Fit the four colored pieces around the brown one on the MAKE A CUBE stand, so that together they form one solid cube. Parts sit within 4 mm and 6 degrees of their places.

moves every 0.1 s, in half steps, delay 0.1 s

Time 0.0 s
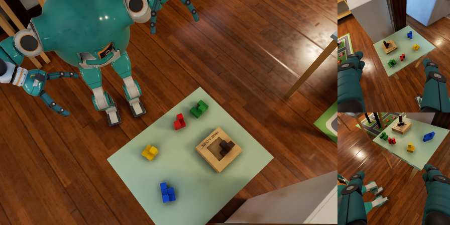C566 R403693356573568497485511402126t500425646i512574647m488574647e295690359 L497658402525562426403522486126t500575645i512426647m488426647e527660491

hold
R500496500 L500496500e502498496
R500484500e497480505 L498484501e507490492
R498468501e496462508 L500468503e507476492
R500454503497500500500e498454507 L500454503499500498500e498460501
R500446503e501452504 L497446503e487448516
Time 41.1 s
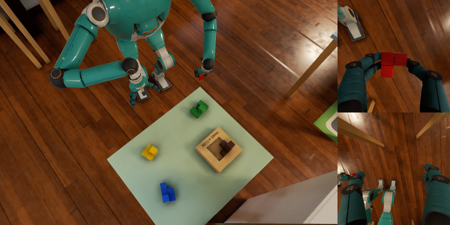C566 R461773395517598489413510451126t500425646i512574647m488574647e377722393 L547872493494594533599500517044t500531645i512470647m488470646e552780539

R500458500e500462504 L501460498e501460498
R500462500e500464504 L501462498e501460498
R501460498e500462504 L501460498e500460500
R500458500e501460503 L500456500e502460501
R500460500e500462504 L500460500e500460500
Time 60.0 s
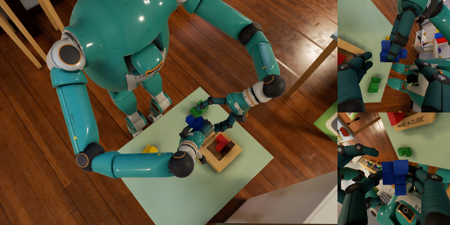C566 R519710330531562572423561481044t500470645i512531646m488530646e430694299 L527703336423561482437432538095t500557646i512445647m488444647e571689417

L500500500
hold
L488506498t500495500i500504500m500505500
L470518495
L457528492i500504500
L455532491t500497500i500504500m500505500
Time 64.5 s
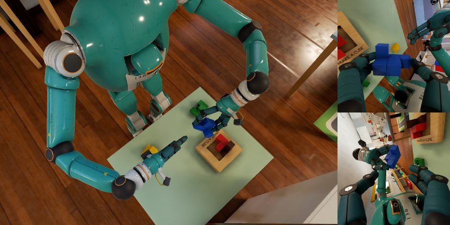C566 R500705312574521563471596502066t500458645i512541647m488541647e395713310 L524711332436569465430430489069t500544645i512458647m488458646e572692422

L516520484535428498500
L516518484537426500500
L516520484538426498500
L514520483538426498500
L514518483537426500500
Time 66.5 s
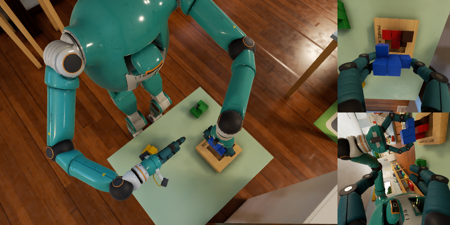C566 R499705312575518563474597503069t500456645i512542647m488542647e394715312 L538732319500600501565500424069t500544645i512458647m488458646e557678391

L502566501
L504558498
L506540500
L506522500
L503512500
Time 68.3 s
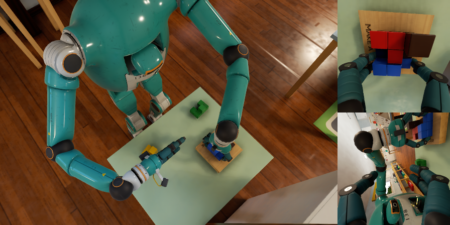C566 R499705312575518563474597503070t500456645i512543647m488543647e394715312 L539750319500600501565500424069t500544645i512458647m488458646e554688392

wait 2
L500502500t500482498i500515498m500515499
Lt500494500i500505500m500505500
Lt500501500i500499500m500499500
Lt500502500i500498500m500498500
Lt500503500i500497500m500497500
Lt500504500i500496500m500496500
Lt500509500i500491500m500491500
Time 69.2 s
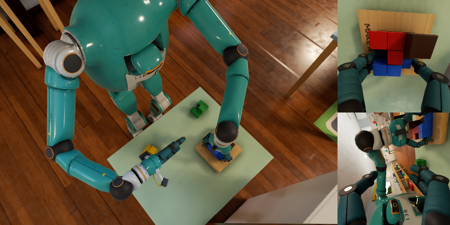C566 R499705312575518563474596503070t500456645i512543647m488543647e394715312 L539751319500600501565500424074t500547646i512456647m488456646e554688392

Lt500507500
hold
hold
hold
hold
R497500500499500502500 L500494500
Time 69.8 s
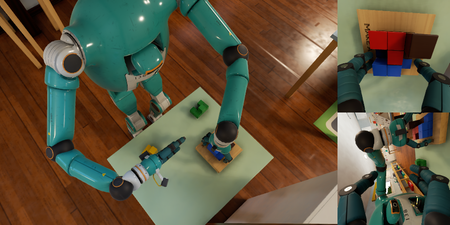C566 R499705312575518563474597503070t500456645i512543647m488543647e394715312 L539751319500600501565500424090t500554646i512447647m488447646e554688392

R486500491489500507500 L500474500
R473502482478502513500 L500450500
R462502473466504519500 L498424499
R455506470459504523500 L490414499501504498500
R452504467458502525500 L456438502501522493500
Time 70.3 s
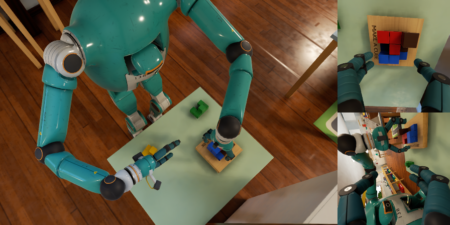C566 R493706307573539556463592485070t500456645i512543647m488543647e388708308 L539738319501600500565500424090t500554646i512447647m488447646e556683391

R452506467457502526500 L415474504500544487500
R452506467457504526500 L388502505500556484500
R450506469458504525500 L380516506501560483500
R450506469458502525500 L377524506501562483500
R452504467457502526500 L377524506501564483500
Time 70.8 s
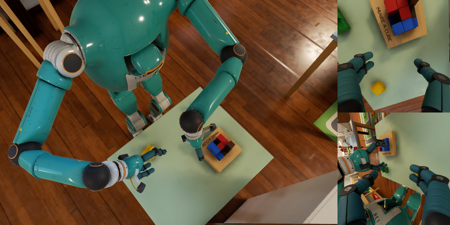C566 R479709298561573531442567454070t500456645i512543647m488543647e377691303 L513734320514599497524494403090t500555646i512447647m488447646e549679384

R453506469457504526500 L377526506501564483500
R452506470458504525500 L377526506501562483500e420506461
R452508470458504525500 L376526508501562483500e415506465
R454508471458502525500 L381524507501560483500e414500469
R461506475465502520500 L401520506500550487500
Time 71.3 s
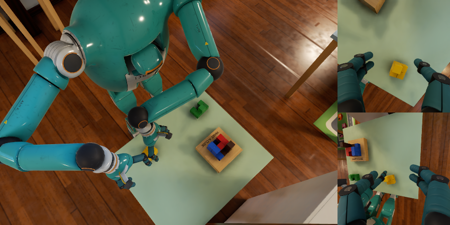C566 R465711288540591494428528436070t500456645i512543647m488543647e370676302 L479741322525596486463496407090t500555646i512447647m488447646e528680373

R470504480473502517500 L425514505501540490500
R485502490 L459508502501522496500
R497500497496500502500 L487502500500506500500
hold
L502500501500500500500
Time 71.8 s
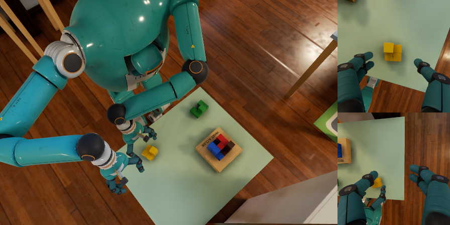C566 R459711284531593479426510433070t500456645i512543647m488543647e368671303 L465744323527594480441500419090t500555646i512447647m488447646e515680369

hold
hold
R500502500
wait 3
Lt500493500i500505500m500505500
hold
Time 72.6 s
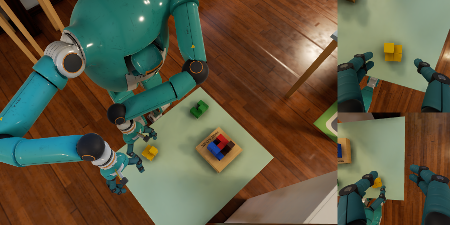C566 R459712285531593479426510433070t500456645i512543647m488543647e368671303 L465744323527594480441500419090t500554646i512447647m488447646e515680369

Li500505500m500505500
Lt500498500i500505500m500505500
Li500505500m500505500
Lt500499500
Lt500498500i500503500
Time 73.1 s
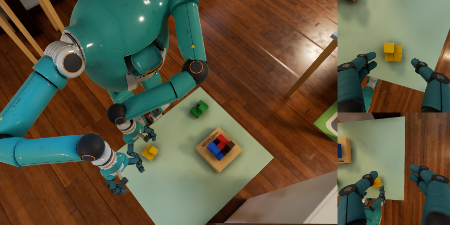C566 R459712285531593479426510433070t500456645i512543647m488543647e368671303 L465744323527594480441500419077t500548646i512455647m488455646e515680369

Lt500497500
Lt500499500i500502500m500502500
Lt500492500i500508500m500508500
Lt500498500i500502500m500503500
Lt500499500i500499500m500499500
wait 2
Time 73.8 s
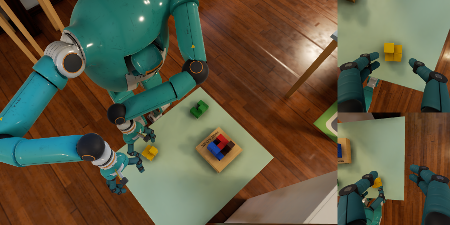C566 R459712285531593479426510433070t500456645i512543647m488543647e368671303 L465744323527594480441500419066t500543646i512460647m488460646e515680369

hold
hold
L507524495t500495500i500505500m500505500
L515550492500502500500
L516558490i500505500m500505500
L516552490t500495500i500505500m500505500
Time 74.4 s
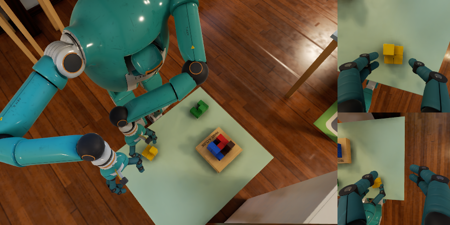C566 R459712285531593479426510433070t500456645i512543647m488543647e368671303 L467749322527594480441500419064t500541646i512460647m488460646e515682370

L511532493t500495500i500505500m500505500
Lt500495500i500505500m500505500
L500502500t500495500i500505500m500505500
Lt500495500i500505500m500505500
Lt500495500i500505500m500505500
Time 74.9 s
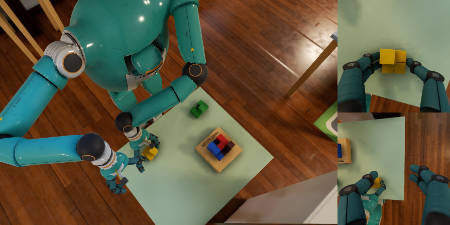C566 R459712285531593479426510433070t500456645i512543647m488543647e368671303 L469757321527594480441500419051t500534646i512467647m488466646e515685371

Lt500499500i500505500m500505500
Lt500495498i500504499m500503499
Lt500486496i500509498m500509498
Lt500477493i500515496m500514496
Lt500477493i500516496m500516496
L500494500i500518495m500517495
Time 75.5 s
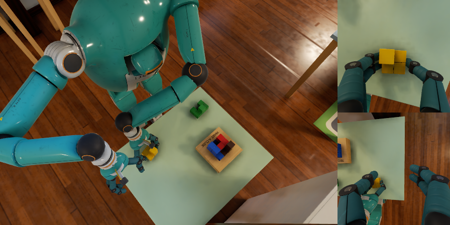C566 R459712284531593479426510433070t500456645i512543647m488543647e368671303 L469757321527594480441500419045t500531645i512470647m488469646e515686371

L500476500
L500454500m500517496
L506430502499504502500
R503500503503500500500 L516416506497512503500
R518498513514500493500 L545420512498532506500
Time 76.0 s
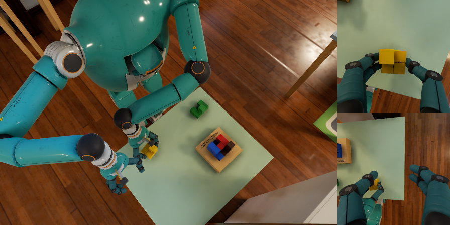C566 R459712284531593479426510433070t500456645i512543647m488543647e368671303 L469747321526594479440499420044t500531645i512470646m488470646e518680370

R535494524530498483500 L574430521495552509500e626466540
R553492534545496475500 L593438526493564512500
R565490541553496469500 L599446528494568513500
R568492544557496467500e534572500 L600450527494570513500
R568492544557496467500e539580504 L599446526493572512500
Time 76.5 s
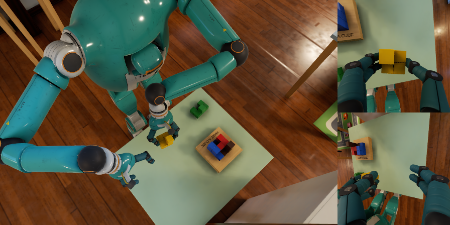C566 R471710292548587509432543440070t500456645i512543647m488543647e372680302 L489728326503594466410488458044t500531645i512470646m488470646e551670384

R566494545554496467500 L596448526493570512500
R565492544554496467500 L593450523493566512500
R565492544554496467500 L581456519494558510500
R566496545555496468500 L565466516495548509500
R571498549551496470500 L539480509498530506500
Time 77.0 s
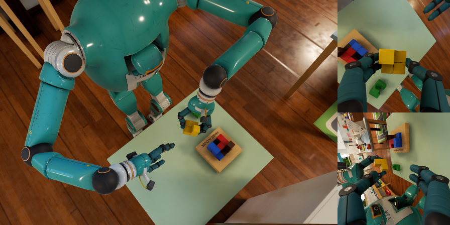C566 R490707306570552549455585473070t500456645i512543647m488543647e384701305 L514714333471590466405476520044t500531645i512470646m488470646e575665412

R576502556544496472500 L515492504
R564504548528498482500 L500498500500502500500
R547508540 L498500499
R528506523
hold
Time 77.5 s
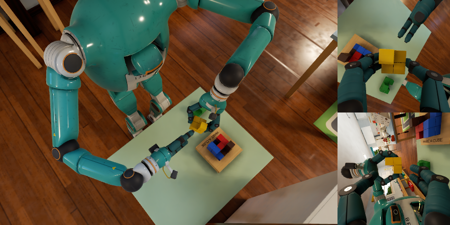C566 R508707319575519563474596503070t500456645i512543647m488543647e399717312 L518711334464588470409474532044t500531645i512470646m488470646e577665416

hold
R500500500
R502500501t500503500i500497500m500497500
R514504514502500501500t500505500i500495500m500495500
R531508529502502501500t500505500
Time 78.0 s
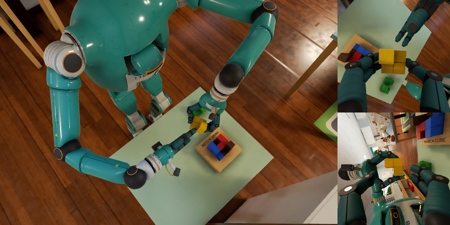C566 R509708320575519563474596503068t500457645i512542647m488542647e400717312 L518711334464588470409474532044t500531645i512470646m488470646e577665416

R541510535500502503500t500505500i500495500m500495500
R540510534t500505500i500495500m500495500
R528508523t500505500i500495500m500495500
Rt500505500i500495500m500495500
Rt500505500i500495500m500495500
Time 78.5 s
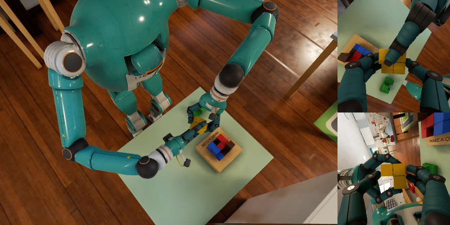C566 R518710328576520563472596503053t500464645i512535647m488535647e406719313 L518711334464588470409474532044t500531645i512470646m488470646e577665416

Rt500505500i500495500m500495500
Rt500499500i500495500m500495500
Rt500499500i500499500m500495500
Rt500507499i500495499m500495499
Rt500518496i500490498m500491498
Rt500525493i500484496m500485496
hold
Rt500523492i500482495m500483495 Lt500481495i500515496m500515497
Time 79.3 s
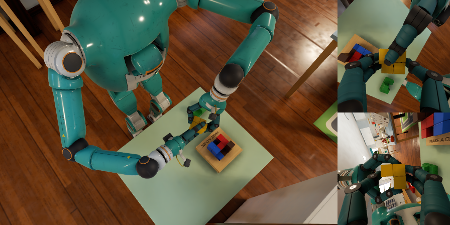C566 R518710328576520562472596503044t500469645i512530647m488530647e406719313 L518711334464588470409474532044t500531645i512470646m488470646e577665416

R500500500t500523493 Lt500492499i500506499m500506499
Lt500501500i500499500m500499500
Lt500502500i500498500m500498500
Lt500503500i500497500m500497500
Lt500503500i500496500m500496500
Lt500509500i500491500m500491500
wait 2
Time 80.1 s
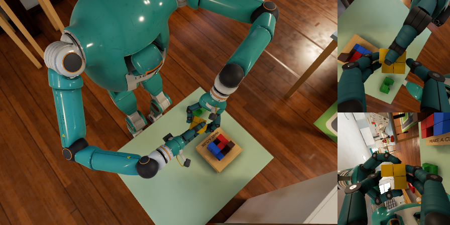C566 R518710328576520562472596503044t500469645i512530646m488530647e406719313 L518711334464588470409474532058t500538645i512463647m488463646e577665416

hold
L502500501
R494498495 L506486505
R486496488498498499500 L514466512
R494500482482488493500 L522450521500496506500
R511508478463474488500 L529446527503490515500
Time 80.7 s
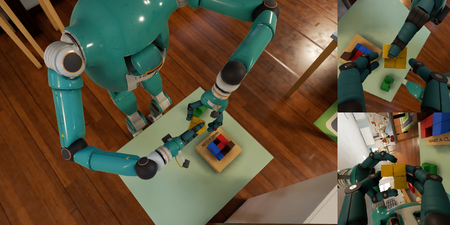C566 R517710327575520563473596503044t500469645i512530646m488530647e405719313 L520708335464588470409474532066t500542645i512459647m488459646e578663418

R528512479449464483500 L532468527505480531500
R540516484441460479500 L529498524508470546500
R544518488438458477500 L526512522509464555500
R543518486437458478500 L523514522508462556500
R542518488439458480500 L523516522506462555500
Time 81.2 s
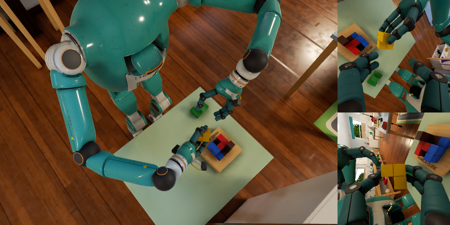C566 R524714322558541571496588452044t500469645i512530646m488530647e423709306 L527701342444575464418444510066t500542645i512459647m488459646e582667434

R542516488439458480500 L522516524507464553500
R543516489437458478500 L522516524509464555500
R542518488438460477500 L520516522506464555500e490536570
R540520489438458477500 L520516522506462555500
R540518489439458480500 L520514522507464553500
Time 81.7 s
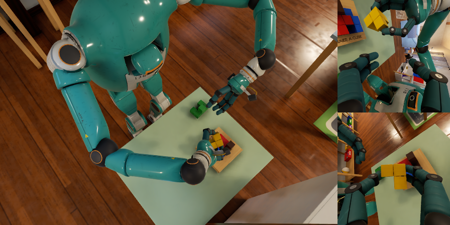C566 R535720318542570557538544418044t500469645i512530646m488530647e440695304 L533705348429544445459411481066t500542645i512459647m488459646e581678454

R536514491447464482500 L516514521507470548500
R528512495458472485500 L513512516505476538500
R515508497474484491500 L506506508502484523500
L500502503
L500500500
